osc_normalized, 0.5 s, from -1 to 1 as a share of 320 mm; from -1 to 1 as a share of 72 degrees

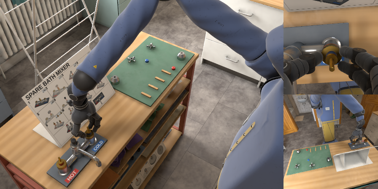R 764 138 99, 0 -1 -100, -22 -98 1, 28, tips 0 -26 176, 15 25 178, -15 25 177. Base. Camera 175 694 1192, 33 -58 -74, -88 -48 -1

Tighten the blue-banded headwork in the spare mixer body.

[-0.011, 0.000, 0.000, 0.007, 0.001, 0.795, 0.62, 0.000, 0.000, 0.000, 0.000, 0.000, 0.000, 0.000, 0.000, 0.000, 0.000, 0.000, 0.000]
